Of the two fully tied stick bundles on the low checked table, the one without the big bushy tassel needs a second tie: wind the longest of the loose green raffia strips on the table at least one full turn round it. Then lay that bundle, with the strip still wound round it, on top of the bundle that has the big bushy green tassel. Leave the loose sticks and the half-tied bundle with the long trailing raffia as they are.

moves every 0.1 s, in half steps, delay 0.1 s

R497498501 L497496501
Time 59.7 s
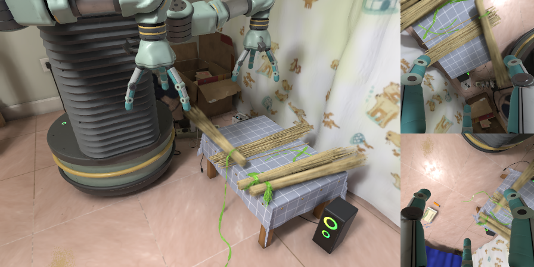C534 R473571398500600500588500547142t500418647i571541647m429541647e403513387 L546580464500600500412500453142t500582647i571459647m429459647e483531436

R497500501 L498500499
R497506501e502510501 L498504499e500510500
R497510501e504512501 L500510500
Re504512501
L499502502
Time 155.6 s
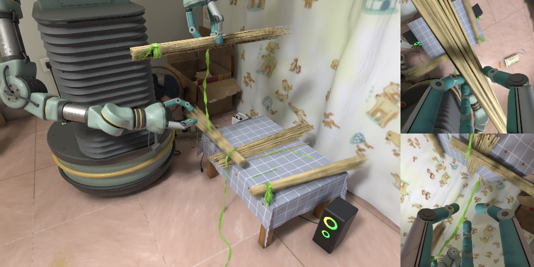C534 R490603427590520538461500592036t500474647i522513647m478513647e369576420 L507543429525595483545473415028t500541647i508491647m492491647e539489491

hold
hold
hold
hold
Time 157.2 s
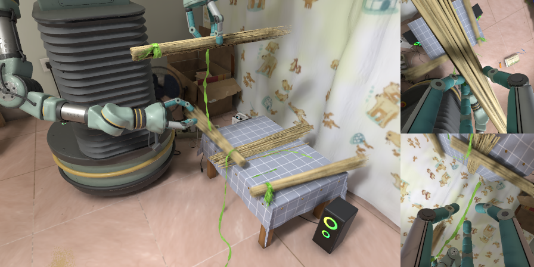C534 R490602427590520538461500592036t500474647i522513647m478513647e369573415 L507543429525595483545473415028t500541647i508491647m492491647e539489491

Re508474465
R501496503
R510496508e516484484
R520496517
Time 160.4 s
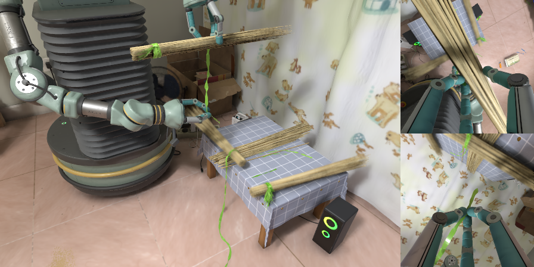C534 R503604435590520538461500592002t500491648i507504647m491506648e383569414 L507543429525595483545473415028t500541647i508491647m492491647e539489491

Rt500503498i494497499m503498498
Rt500509495i491495494m512492493
Rt500522487i476486481m528483480
Rt500532478i465480465m539477464
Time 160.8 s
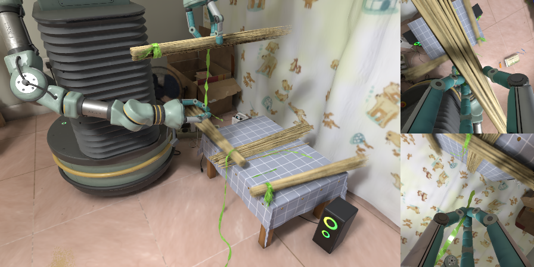C534 R503604435590520538461500592000t500493648i505503648m491506649e383569414 L507543429525595483545473415028t500541647i508491647m492491647e539489491

Rt500534473i462477458m540476457
Rm538476458
R499496502m538477459
hold
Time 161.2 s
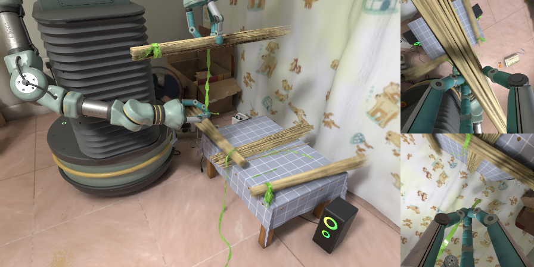C534 R503604435590520538461500592000t500495647i505503647m495504647e383569414 L507543429525595483545473415028t500541647i508491647m492491647e539489491

hold
R499496502
hold
R499496502
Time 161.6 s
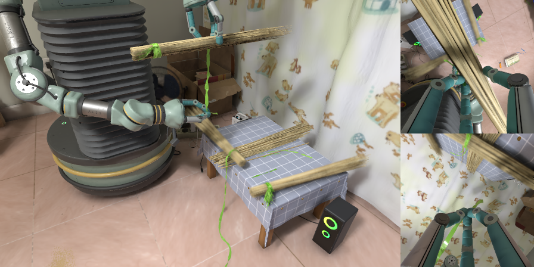C534 R503604435590520538461500592000t500494647i505503647m495504647e383569414 L507543429525595483545473415028t500541647i508491647m492491647e539489491

hold
R499496502
hold
Re506494494
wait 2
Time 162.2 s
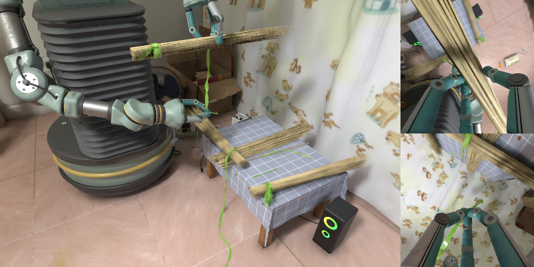C534 R503603435590520538461500592000t500494647i505503647m495504647e383569414 L507543429525595483545473415028t500541647i508491647m492491647e539489491

hold
hold
hold
R504484474493498496500
R513470443487496489500
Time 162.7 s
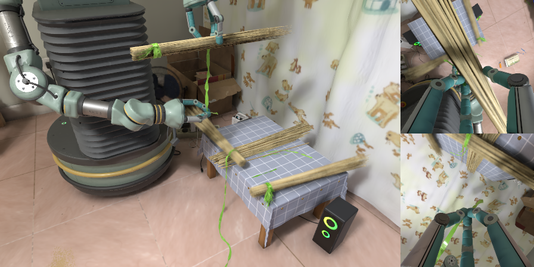C534 R503604435590520538461500592000t500494647i505503647m495504647e383568413 L507543429525595483545473415028t500541647i508491647m492491647e539489491

R524450398477494482500
R531436369470494477500
R535420351461494470500
R538410350456492466500
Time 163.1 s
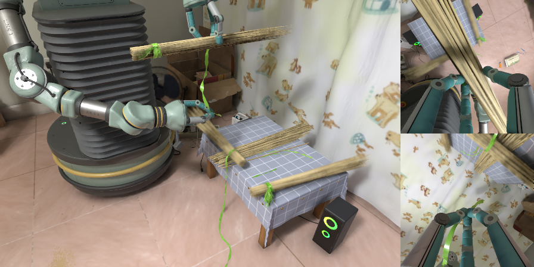C534 R506598422591517539459512590000t500494647i505503647m495504647e387564410 L507543429525595483545473415028t500541647i508491647m492491647e539489491

R536402362449492462500
R533394376443494458500
R526378391436496453500
R518362403431496449500
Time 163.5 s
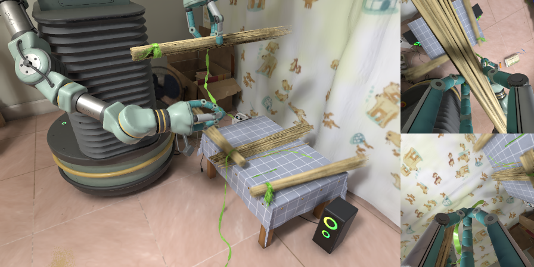C534 R512584400591510539461543581000t500494647i505503647m495504647e399553406 L507543429525595483545473415028t500541647i508491647m492491647e539489491

R508348420427496452500
R496342442424498458500
R485340463422500461500
R472336484420500463500
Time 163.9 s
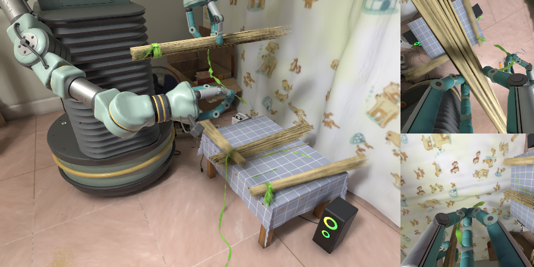C534 R515562386592501539475578557000t500494647i505503647m495504647e404541400 L507543429525595483545473415028t500541647i508491647m492491647e539489491

R463336504415500463500
R451338528410500461500
R439348551406500460500
R427362573404500459500
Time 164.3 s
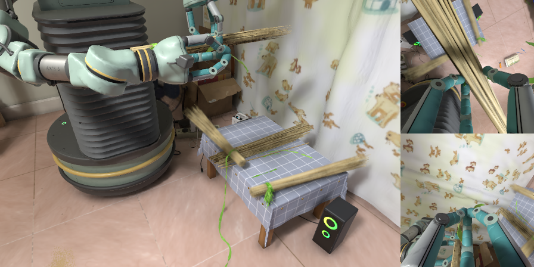C534 R510536384592500539493599515000t500494647i504503647m495504647e391538389 L507543429525595483545473415028t500541647i508491647m492491647e539489491

R421380592405498457500
R417406609405498457500
R416432618405498457500
R421462621406498460500
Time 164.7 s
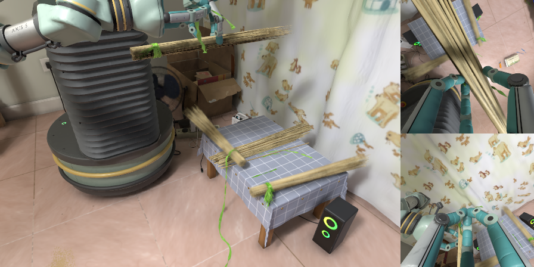C534 R499517396592500539515592463000t500494647i504503647m495504647e377533381 L507543429525595483545473415028t500541647i508491647m492491647e539489491

R426484619410498461500e439446469
R435504611419498464500e456480485
R444516599427498467500e470528507
R452530592428498470500e483572526
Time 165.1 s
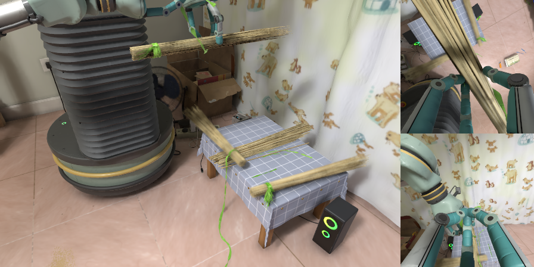C534 R488513414592500538531557424000t500494647i504503647m495504647e366526376 L507543429525595483545473415028t500541647i508491647m492491647e539489491

R459548590422500468500
R466566590413500464500
R475584582406498460500
R486596573404498459500e492570542
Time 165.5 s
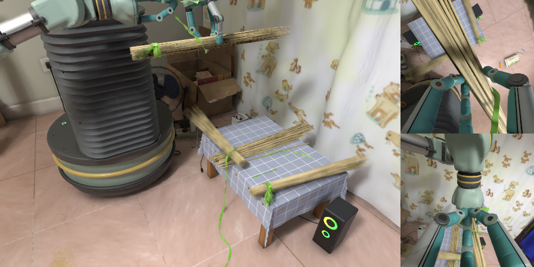C534 R481520428592500539538516409000t500494647i504503647m495504647e363539381 L507543429525595483545473415028t500541647i508491647m492491647e539489491

R496606556402498459500e493570546
R506614538402500459500e493568546
R514614515402500459500e495548534
R520610498402500459500e500524519
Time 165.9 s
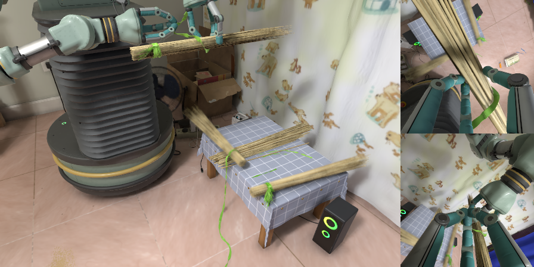C534 R479536438592500539536459416000t500494647i504503647m495503647e362550388 L507543429525595483545473415028t500541647i508491647m492491647e539489491

R526602479402500459500e512500502
R530592466406500460500
R529572463420500467500
R523550468439500475500
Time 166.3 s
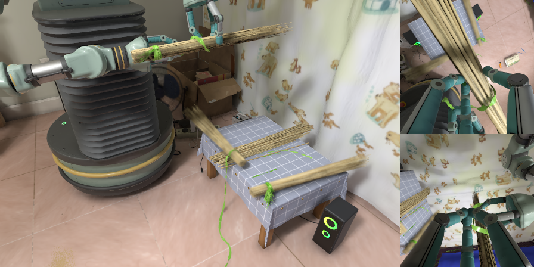C534 R484553436592499539521416450000t500494647i504503647m495503647e363553391 L507543429525595483545473415028t500541647i508491647m492490647e539489491

R513526479463500485500
hold
hold
hold
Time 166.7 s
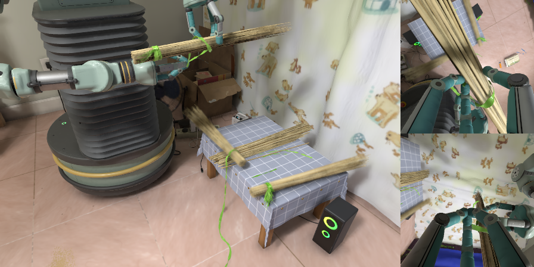C534 R487560432592500540511404475000t500494647i504503647m495503647e366551389 L507543429525595483545473415028t500541647i508490647m492491647e539489491

hold
R501504496
R506510489
R508516484
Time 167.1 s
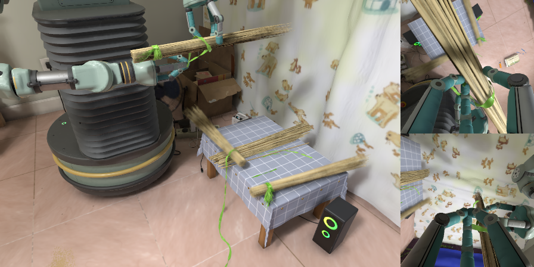C534 R487560432592500540511404476000t500494647i504503647m495503647e366550389 L507543429525595483545473415028t500541647i508490647m492491647e539489491

R508518482
R504516487502500501500
R503512491
R502506494
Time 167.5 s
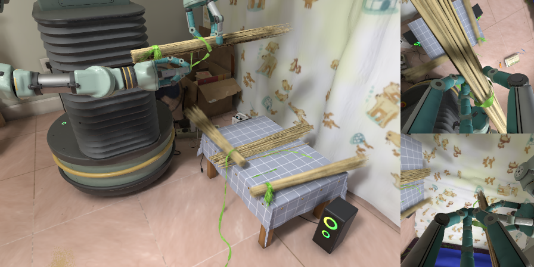C534 R488563429592500540511404475000t500494647i504503647m495503647e367549389 L507543429525595483545473415028t500541647i508490647m492490647e539489491

hold
hold
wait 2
Rt500530477i465479464m535479464
Rt500515488i481488482m520488482
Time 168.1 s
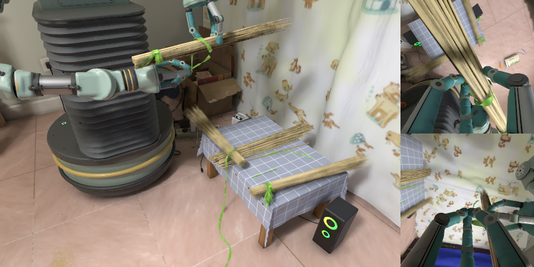C534 R489564429592500540511404475000t500494647i504503647m495504647e368549389 L507543429525595483545473415028t500541647i508490647m492490647e539489491

Rt500495497i502501496m499500496
Rt500489499i511506499m490505499
Rt500489500i512508501m489507501
Ri508505502m492505502
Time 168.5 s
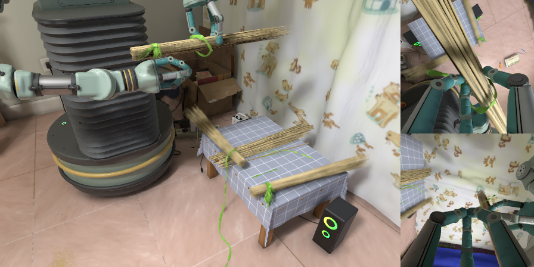C534 R489564429592500539511404475002t500490645i507504645m492504644e368549389 L507543429525595483545473415028t500541647i508490647m492491647e539489491

Rt500497501
hold
hold
hold
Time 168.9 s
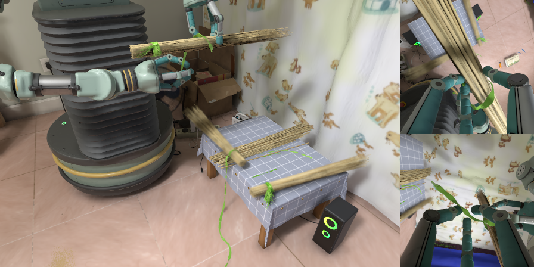C534 R489564429592500539511404475020t500482647i515509646m485509646e368549389 L507543429525595483545473415028t500541647i508491647m492491647e539489491

hold
R482502496
R465506490
R437514485
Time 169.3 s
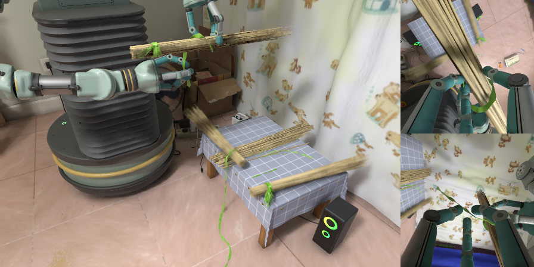C534 R489564428592500540511404475020t500482647i515509646m485509646e368549389 L507543429525595483545473415028t500541647i508491647m492490647e539489491

R419518483e431490485
R407524482e420488486
R403526482e419486490
R403526482e418486494
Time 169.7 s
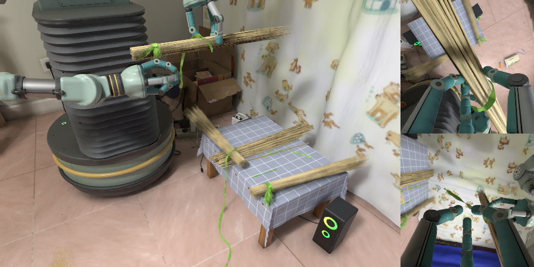C534 R478568426592500539511404475020t500482647i515509646m485509646e358548387 L507543429525595483545473415028t500541647i508491647m492490647e539489491

R402526484e418486498
R401526486e420484499
R404526485e423484502
R418522487e436484502
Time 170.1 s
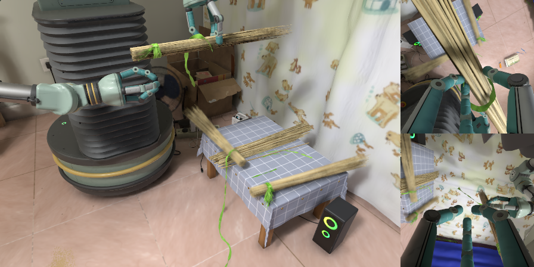C534 R462572423592500539511404475020t500482647i515509646m485509646e344546386 L507543429525595483545473415028t500541647i508491647m492490647e539489491

R436516489e453486501
R461508496e475490500
hold
hold
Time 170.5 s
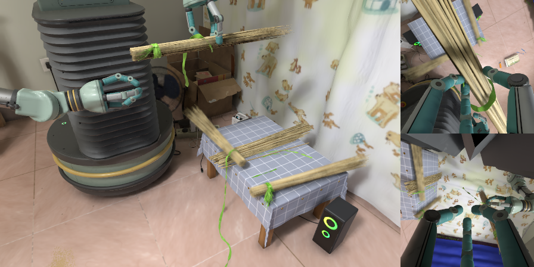C534 R451576421592500539511404475020t500482647i515509646m485509646e335544387 L506543429525595483545473415028t500541647i508491647m492490647e539489491

hold
R500498500
hold
hold
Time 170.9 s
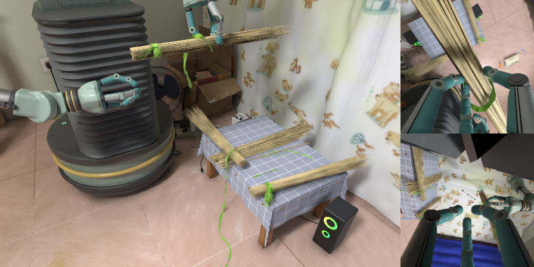C534 R450576421592500539511404475020t500482647i515509646m485509646e334544387 L507543429525595483545473415028t500541647i508491647m492490647e539489491

hold
hold
hold
hold
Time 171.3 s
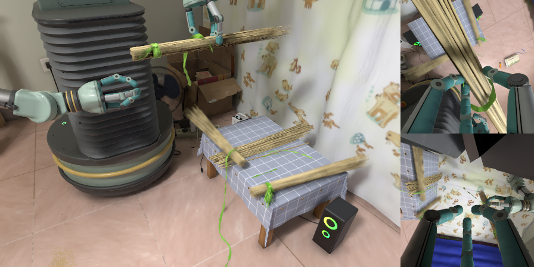C534 R450576421592500540511404475020t500482647i515509646m485509646e334544387 L506543429525595483545473415028t500541647i508491647m492490647e539489491

hold
R499498502
hold
hold
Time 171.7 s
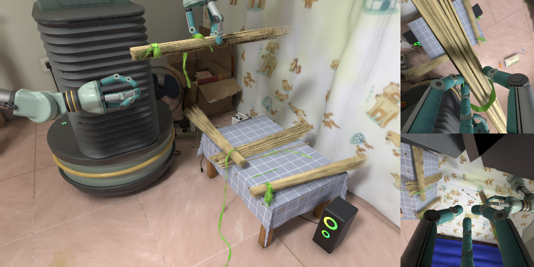C534 R450576421592500540511404475020t500482647i515509646m485509646e334544387 L506543429525595483545473415028t500541647i508491647m492490647e539489491

hold
hold
hold
hold
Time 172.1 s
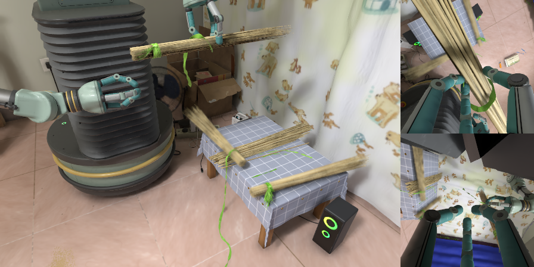C534 R451576421592500540511404475020t500482647i515509646m485509646e335544387 L506543429525595483545473415028t500541647i508491647m492490647e539489491

hold
hold
hold
hold
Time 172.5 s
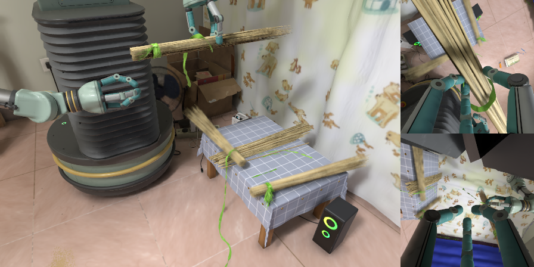C534 R451576421592500540511404475020t500482647i515509646m485509646e335544387 L506543429525595483545473415028t500541647i508491647m492490647e539489491

hold
L508500496499502497500
L516506489497502497500
L530514479493502496500
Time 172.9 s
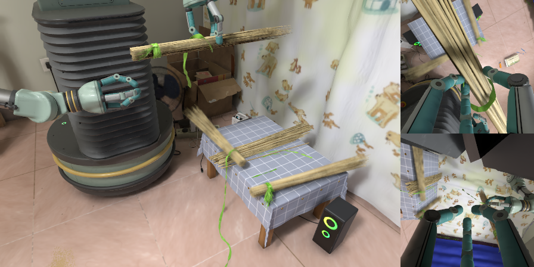C534 R451576421592500540511404475020t500482647i515509646m485509646e335544387 L507543429525595482545473415028t500541647i508491647m492490647e539489491

L539522471491502497500
L551530462489502496500
L561536455487504494500
L573542444485504493500
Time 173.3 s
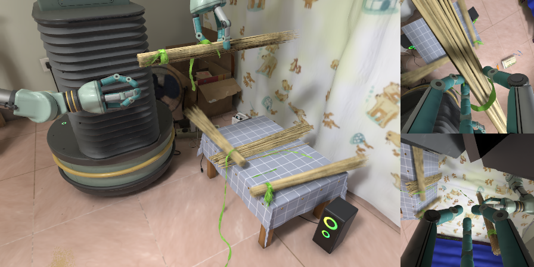C534 R451576421592500540511404475020t500482647i515509646m485509646e335544387 L512547425526594479544469416028t500541647i508491647m492490647e539492493

L584548439484504492500
L589552435482504492500
L592552434482504492500
L592554434482506492500
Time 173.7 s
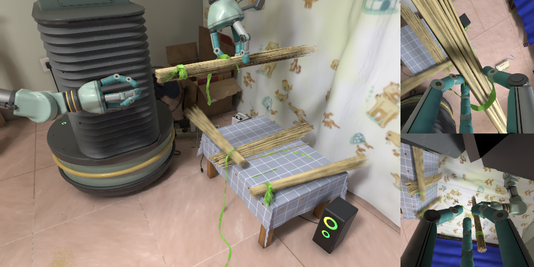C534 R451576421592500539511404475020t500482647i515509646m485509646e335544387 L525554415529591471541461418028t500541647i508491647m492490647e540498495

L592554434482506492500
L590556433480506491500
L590558433480504491500
L587560434482504492500
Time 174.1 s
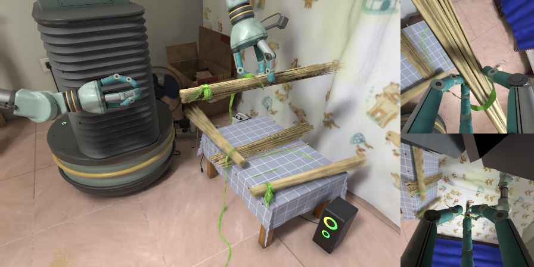C534 R451576421592500539511404475020t500482647i515509646m485509646e335544387 L540564404532587461537451421028t500541647i508491647m492490647e539506495

L587562434482504492500
L585566436482506492500
L585568436482506492500
L582570437482504490500
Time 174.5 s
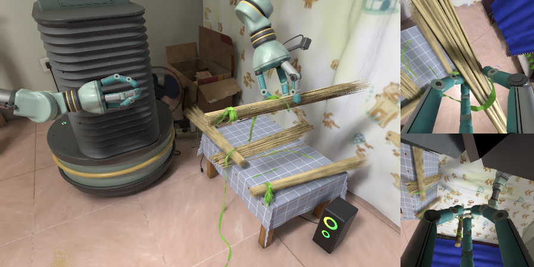C534 R451576421592500539511404475020t500482647i515509646m485509646e334544387 L554574393534581453533443425028t500541647i508490647m492490647e537514491

L580570438482504492500
L574566443484504492500
L566560448485504493500
L555548455487502494500
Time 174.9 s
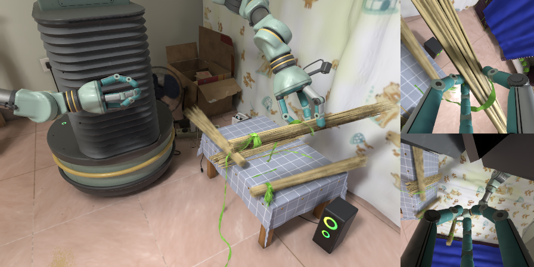C534 R451576421592500539511404475020t500482647i515509646m485509646e334544387 L568586383536575445528435429028t500541647i508490647m492490647e532523483

L544538464489502494500
L532528473
L523518480493502496500
hold
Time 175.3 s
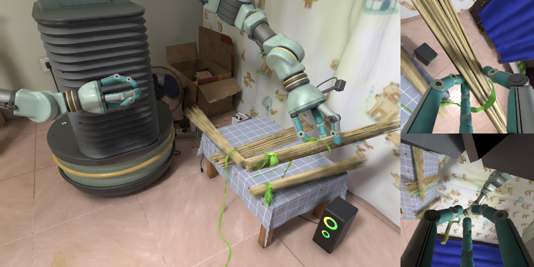C534 R451576421592500539511404475020t500482647i515509646m485509646e334544387 L576594377537571440525431433028t500541647i508490647m492490647e526529473

L506500496
L500496500
hold
hold
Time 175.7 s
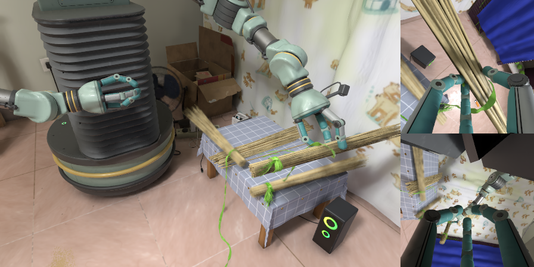C534 R451576421592500540511404475020t500482647i515509646m485509646e334544387 L578595375537570439524429434028t500541647i508490647m492490647e523531469

hold
hold
hold
L495494503
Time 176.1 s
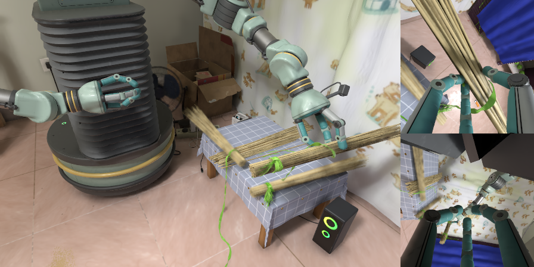C534 R451576421592500539511404475020t500482647i515509646m485509646e334544387 L578596375538570439524429434028t500541647i508490647m492490647e523531469

hold
hold
L496494505
hold
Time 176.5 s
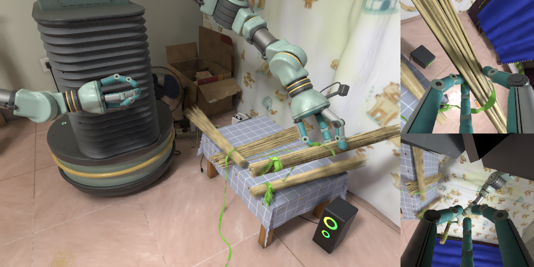C534 R451576421592500540511404475020t500482647i515509646m485509646e334544387 L578595375537570439524429434028t500541647i508490647m492490647e523531469

hold
hold
L503500499498496499500
L506506496495492496500
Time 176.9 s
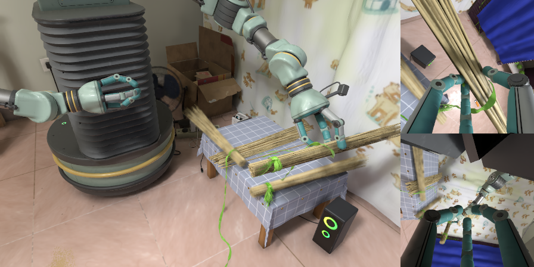C534 R451576421592500540511404475020t500482647i515509646m485509646e334544387 L578595375537570439524429434028t500541647i508490647m492490647e523531470

L506518494491488495500
L504528495487486494500
L500534500487488494500
L496538505487490494500
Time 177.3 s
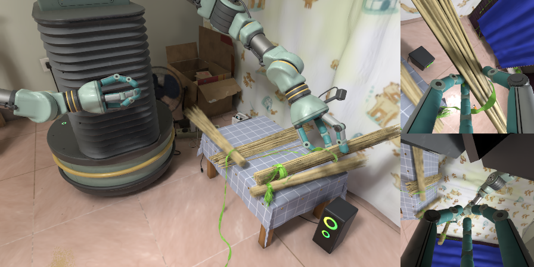C534 R451576421592500540511404475020t500482647i515509646m485509646e334544387 L580599374543566438526426439028t500541647i508490647m492490647e520533467

L494538513
L492536518
L490528518
L492520516
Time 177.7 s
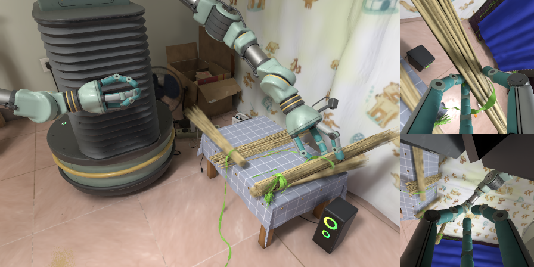C534 R451576421592500540511404475020t500482647i515509646m485509646e334544387 L579606376546562437527422443028t500541647i508490647m492490647e517538466

hold
L496500507
hold
hold
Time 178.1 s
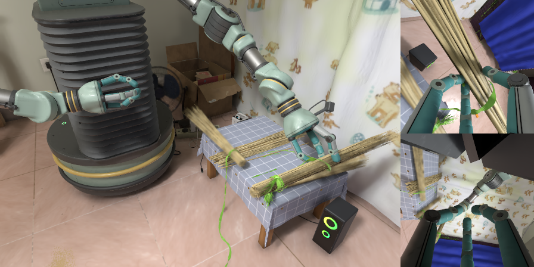C534 R451576421592500540511404475020t500482647i515509646m485509646e334544387 L579608377546562437526422443028t500541647i508490647m492490647e516540467

hold
L494498513502500501500
L490502522504502501500
L487508538508502503500
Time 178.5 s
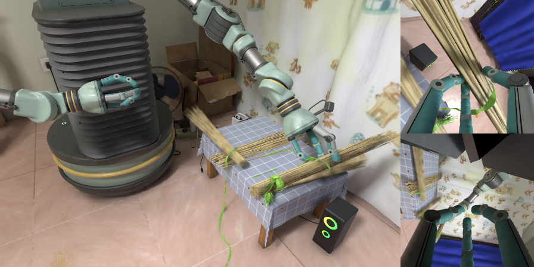C534 R450576421592500540511404475020t500482647i515509646m485509646e334544387 L579608378546563437527423442028t500541647i508490647m492490647e516540467

L483514549511504504500
L482518555513504504500
L479522556515506505500
L478528552517506506500e521494532
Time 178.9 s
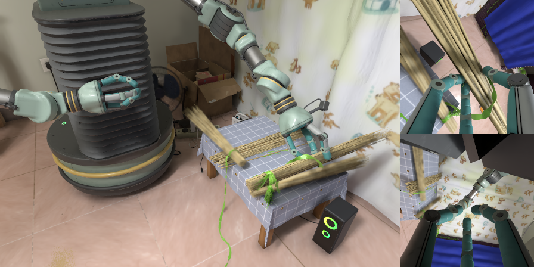C534 R451576421592500540511404475020t500482647i515509646m485509646e334544387 L577612385544567440527427437028t500541647i508490647m492490647e521541475

L480530548517506506500e514494522
L480534546517504506500e509498511
L483536543517504506500e502500507
L485532537516502503500
